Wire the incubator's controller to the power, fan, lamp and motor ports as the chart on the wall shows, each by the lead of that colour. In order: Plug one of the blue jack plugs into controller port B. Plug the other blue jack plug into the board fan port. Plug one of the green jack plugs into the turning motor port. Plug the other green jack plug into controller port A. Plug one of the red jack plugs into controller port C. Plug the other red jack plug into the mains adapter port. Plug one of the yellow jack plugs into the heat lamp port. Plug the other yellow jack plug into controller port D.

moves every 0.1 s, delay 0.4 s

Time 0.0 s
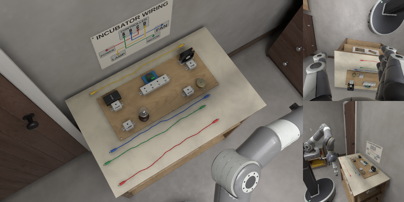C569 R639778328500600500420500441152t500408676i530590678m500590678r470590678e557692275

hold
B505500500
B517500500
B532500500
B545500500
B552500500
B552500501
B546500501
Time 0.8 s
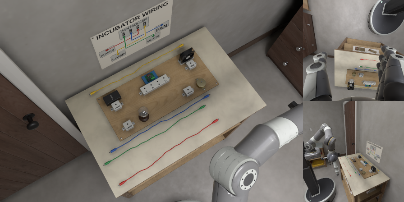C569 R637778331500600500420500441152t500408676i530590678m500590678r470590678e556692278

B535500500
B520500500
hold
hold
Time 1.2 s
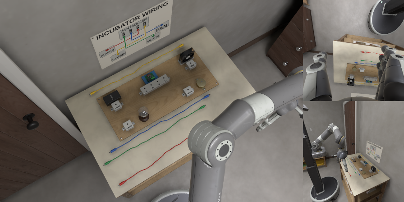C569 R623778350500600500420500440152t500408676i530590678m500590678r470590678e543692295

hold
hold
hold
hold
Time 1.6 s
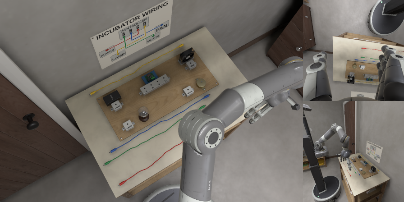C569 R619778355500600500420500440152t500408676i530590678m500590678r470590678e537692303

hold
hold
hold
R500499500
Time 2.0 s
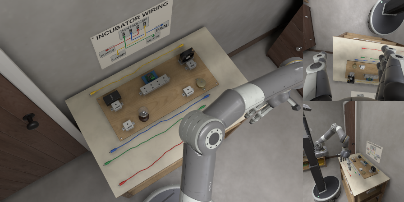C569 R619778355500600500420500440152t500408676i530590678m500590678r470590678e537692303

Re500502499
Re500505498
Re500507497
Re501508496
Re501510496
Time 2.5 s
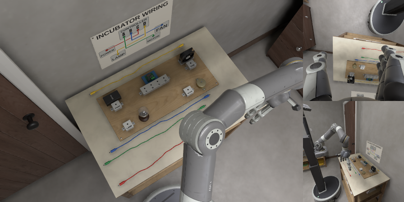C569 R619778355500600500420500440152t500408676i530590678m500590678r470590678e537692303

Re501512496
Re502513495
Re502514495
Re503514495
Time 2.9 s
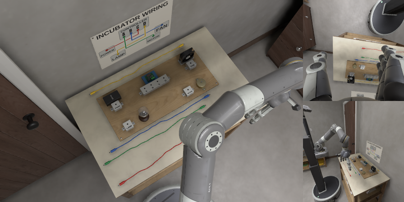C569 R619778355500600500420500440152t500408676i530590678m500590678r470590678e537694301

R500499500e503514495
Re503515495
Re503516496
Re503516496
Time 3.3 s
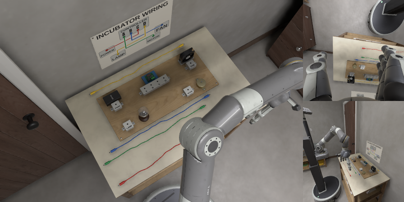C569 R619778355500600500420500440152t500408676i530590678m500590678r470590678e538700299

R500500500e504516496
Re504516496
Re504516496
Re504516497
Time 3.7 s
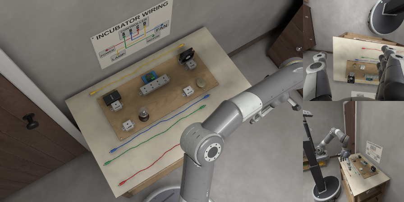C569 R619778355500600500420500440152t500408676i530590678m500590678r470590678e539707297

Re504513498
Re503510498
R500501500
Re501505499
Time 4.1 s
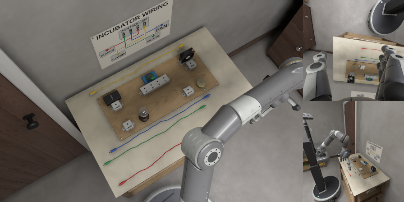C569 R619778355500600500420500440152t500408676i530590678m500590678r470590678e540714295

hold
hold
hold
hold
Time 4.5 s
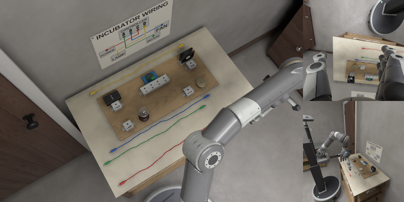C569 R619778355500600500420500440152t500408676i530590678m500590678r470590678e541718294

Ri500501500
Ri500507497r500507497
Ri500517491r500517491
Ri500523487r500523487
Ri500517490r500522486
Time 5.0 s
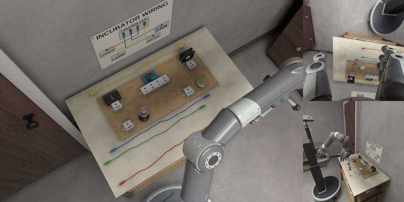C569 R619778355500600500420500440152t500408676i530590678m500590678r470590678e542719294

Ri500516489r500516489
Ri500513490r500511492
Rr500507494
hold
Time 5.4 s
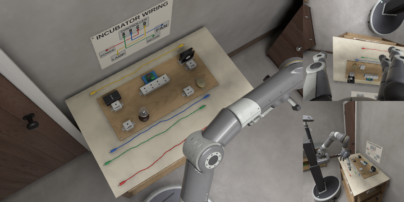C569 R619778355500600500420500440152t500407676i530610668m500590678r470609668e542719294

R499500500t500505500m500495500r500502498
R495498499501497501500t500512500m500488500
R489498497502493502500t500511500m500489500
R478503494503490503500t500510499m500490499
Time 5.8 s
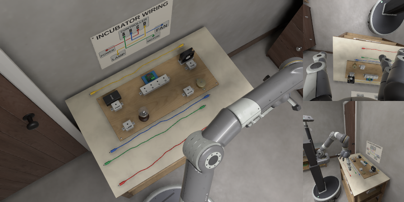C569 R619778355500600500420500440152t500407676i530624658m500590678r470623658e542719294

R467510492503487505500t500508499m500490499
R458514491503486506500t500507500m500489500
R454517490503486505500t500507500m500488500
R453518489503487505500t500507500m500488500
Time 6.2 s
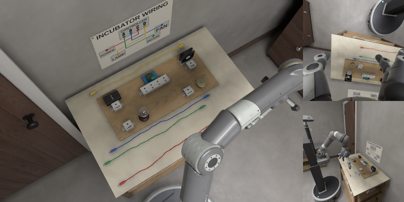C569 R615778354498600502424500435136t500418676i530625657m500578679r470625657e540717292

R452518489502488505500t500507500m500488500
R453519489501489505500t500508499m500488500
R453519490501490505500t500508500m500488500
R453519490501490505500t500509500m500488495
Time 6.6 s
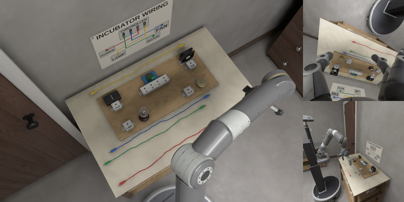C569 R596785351490599506440499420114t500427676i530625657m500564678r470625657e531709282

R453520489500489505500t500509500m500488489
R453520490500490505500t500510500m500487483
R453520490500490505500t500510499m500489487
R453519490500490505500t500510499m500489493
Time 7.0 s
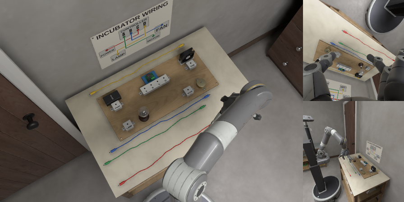C569 R575793346482598507454497411091t500436676i530625657m500549678r470625657e525703271

R453519490500490505500t500511492m500490498
R453520490500490505500t500512488m500495500
R453520490500491505500t500513484m500495500
R453520490500491505500t500512488
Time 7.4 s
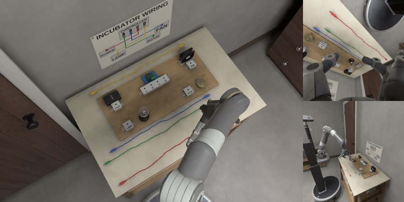C569 R554802342474596504469495405063t500446676i530625657m500533661r470625657e522700263

R453520490500490505500t500509493
R454521490500490505500t500507498
R453521490499491505500t500505500
R453521491499491505500t500505501
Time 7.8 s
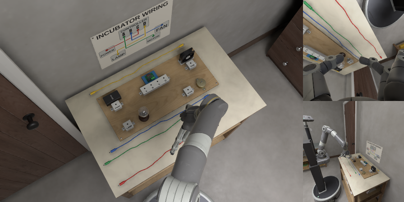C569 R533811337467594499483494402039t500463662i530625657m500525660r470625657e520699259

R453520491499490505500m500498499r500499501
R453520490499490505500t500504499i500497502m500495498r500496504
R454521490499490505500t500500499i500499500m500499500r500500501
R454521491499490505500t500501500i500501499m500502501r500501499
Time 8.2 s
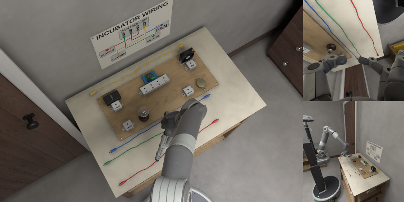C569 R515819333462592494497492400029t500471657i530625657m500523660r470625657e515700260

R453521491499489505500
R453521491498489505500r500502498
R454522491498489506500r500504496
R456522492497488506500
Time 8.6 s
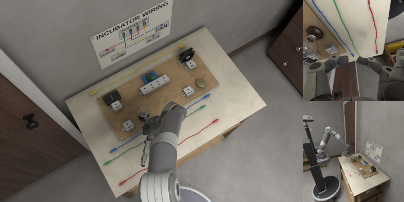C569 R491830329457589485515490402023t500474657i530622659m500521659r470624658e508704264

R459521492497488506500
R466518494497489505500r500503498
R476514496498491504500
R486511498498493503500
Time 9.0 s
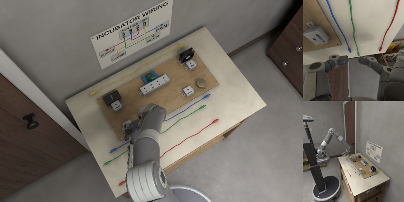C569 R471839324454585474533489406025t500475658i530625657m500523660r470622659e498711271

R493508499499495503500
R497504500
hold
hold
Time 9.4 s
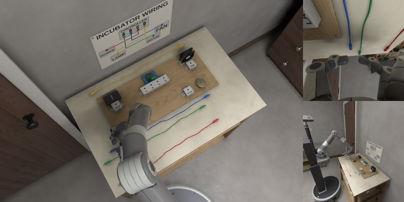C569 R457846322454580463548488413025t500475658i530625657m500523660r470624658e491719278

hold
R500506500
R499512499500501499500
R498515498
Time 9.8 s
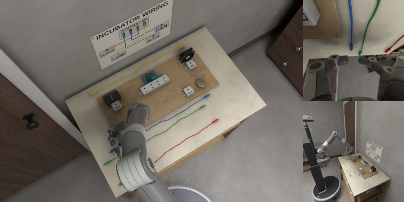C569 R456848322453579461551488415025t500475658i530625657m500523660r470625657e490722280

R498514498
R499511499
R500508500
hold
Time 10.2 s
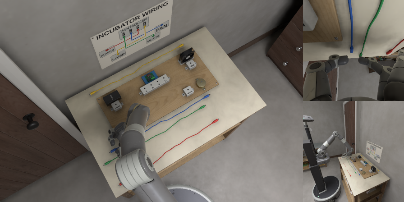C569 R455851322454580461550488415025t500475658i530625657m500523660r470625657e489723281

R500501500
hold
hold
R498503498
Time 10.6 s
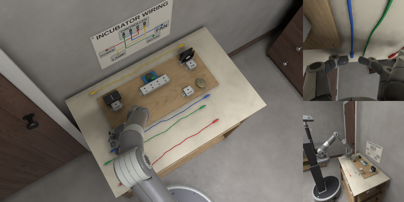C569 R455856321454580461550488414025t500475658i530625657m500523660r470625657e488726283

R495506497499500501500
R494509496
R496509497
R498508498
R499508498
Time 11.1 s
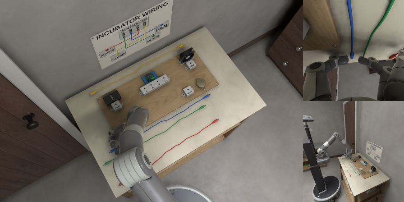C569 R454857321453579461550488414025t500475658i530625657m500523660r470625657e487727283

R500508498t500499503
R500509497t500498504
Rt500497505
Rt500496505
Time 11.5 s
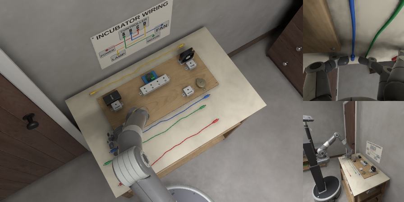C569 R453859320452579461550488414024t500476655i530625657m500523660r470625657e486728284

Rt500495506
hold
R501508497498500499500t500494507
R502504497
R503501498t500493508
R503502500
R503504501t500494505
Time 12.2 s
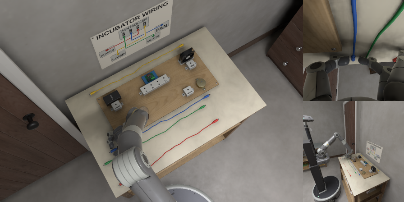C569 R453859320452579462550489414023t500477655i530625657m500523660r470625657e486728284

R503506501
R503507501t500494503
hold
Rt500494503
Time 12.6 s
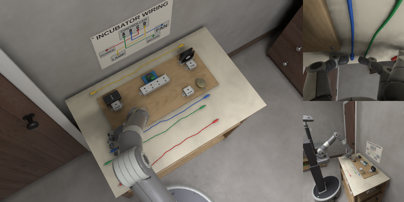C569 R453858320452579462550489414025t500475659i530625657m500523660r470625657e487728284

R503507501t500494503
Rt500494502
hold
R501502500
R501498500t500494503
R503497502
R506499504t500497501
R505501503t500502498
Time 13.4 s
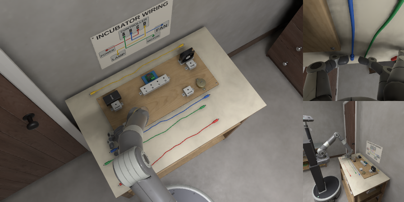C569 R453859320452579461551489414025t500475658i530625657m500523660r470625657e487728284

R502503501t500504497
R500504500t500505497
R500504500t500504498
Rt500503499
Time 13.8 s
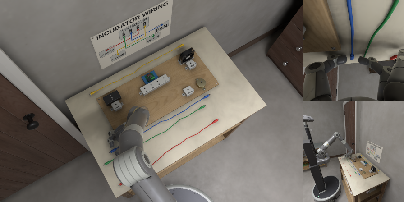C569 R455858321453579461550488414030t500470661i530625657m500523660r470625657e487728284

Rt500502500
hold
hold
Rt500504501m500495500
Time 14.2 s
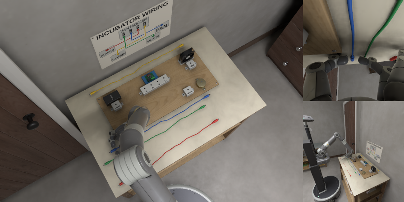C569 R455859321452579461550488414026t500474657i530625657m500523660r470625657e487728285

hold
Rm500495500
Rt500503501m500495500
Rm500495500
Rt500503501m500495500
Rt500503500m500495500
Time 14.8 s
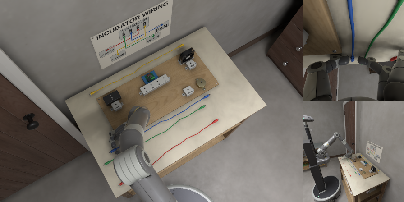C569 R455859321453579461550488414019t500478657i530625657m500520660r470625657e487728285

Rt500504500m500495500
Rt500504500m500495500
Rt500499500m500498499
Rt500502499i500497502m500495497r500498502
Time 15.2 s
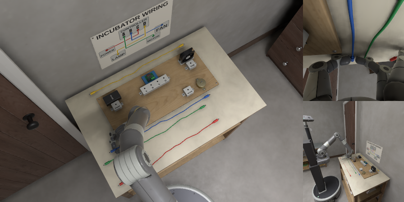C569 R455859321453579461550488414010t500481658i530625657m500514660r470625657e487728285

Rt500502498i500495504m500494496r500495505
Rt500504499i500493505m500493497r500493506
Rt500504498i500495504m500492496
Rt500505498i500496504
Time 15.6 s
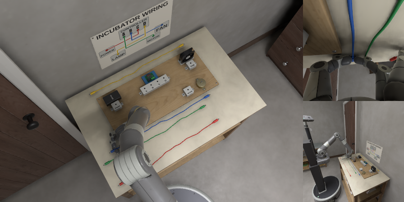C569 R455859321453579461550488414005t500483658i530625657m500511661r470625657e487728285

Ri500496503m500491495r500497502
R500499500t500506498i500494505m500490495r500496503
R500495500t500507497i500495504m500489494r500495503
R499491500i500494504r500496503
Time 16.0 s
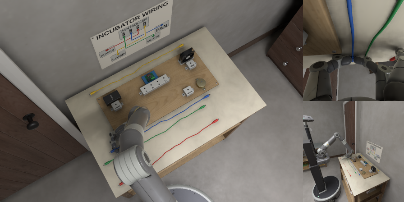C569 R455859321453579461550488414005t500483657i530619661m500510660r470618663e487728285

R500490500t500508496i500497502m500487493r500496503
R500486500i500496503m500487492r500494504
R501479501501500499500i500492505r500493504
R506471502503499496500r500493504
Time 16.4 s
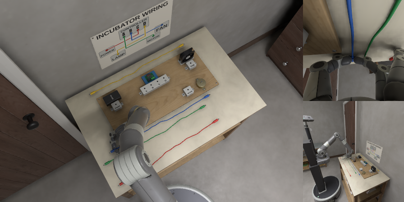C569 R455858321453579461550487414004t500483658i530615665m500510661r470614666e487728285

R515464503505499493500i500493504r500492504
R526464506507498490500t500510495i500493503m500485491r500492504
R535469510508498487500t500511494i500494503m500483489r500493503
R541474514509498486500i500495503m500482489
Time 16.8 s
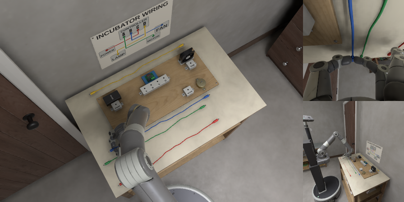C569 R455851322453580461550488414004t500483658i530610669m500510661r470607670e489724281

R543479516509498486500t500512493i500498501m500481488r500499500
R544482518509498486500i500500499m500480487r500502499
R543484521509498486500i500502499r500504499
R542485524509498486500t500513492m500479486
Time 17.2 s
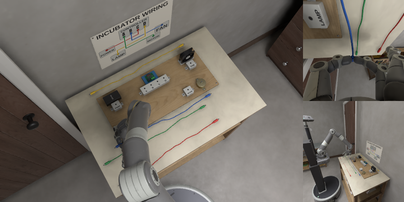C569 R466837324466589469550490414004t500483658i530600674m500510661r470598674e494713269

R541486527509498485500e502498495
R538488530510499485500t500514492m500478485e497501498
R535489534510499485500
R530491536510498484500t500515491i500498501m500476484r500499500
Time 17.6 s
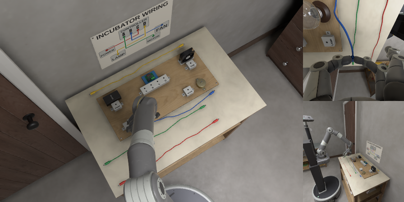C569 R486828332485597482550492414004t500483658i530599674m500510661r470599674e498707262

R524492539511498484500
R518494541511499484500t500515490i500497501m500475482r500497501
R513495543511499484500
R507497546511499484500t500516489i500498501m500474481r500497501
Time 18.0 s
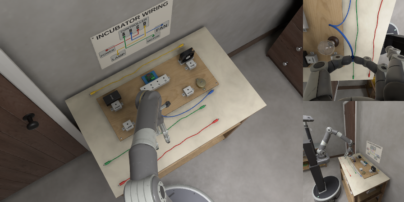C569 R503823345506600495550493414004t500483658i530600674m500510661r470601674e497707261

R502499547512499484500
R496501547512499484500i500498501r500498501
R491503546511499485500
R487507546511499485500
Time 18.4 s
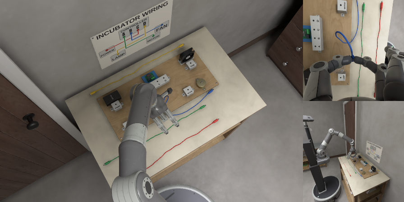C569 R512819363528595510550495414004t500483658i530597675m500510661r470598675e487715265

R485511545512499484500
R483516542512499484500
R482522536511499485500
R486527528509499488500
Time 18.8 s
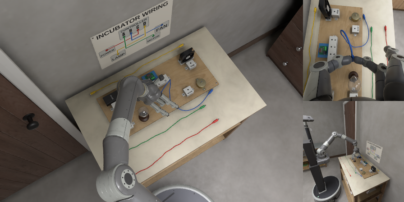C569 R512819384549584525550496414004t500483658i530596676m500510661r470596676e473731273

R490531518508499491500e489545508
R495530509505499494500e493532503
R497525503503499496500
R500516501t500515490i500498501m500476483r500499501
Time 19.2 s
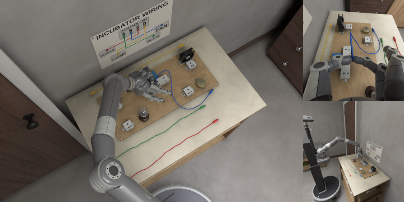C569 R505825402566566536550498413004t500483658i530595676m500510661r470595676e462756281

R500507500t500512493i500496501m500481488r500496502
Rt500508495i500495502m500486491r500495502
Ri500498501m500486492r500498501
Ri500501500r500501500
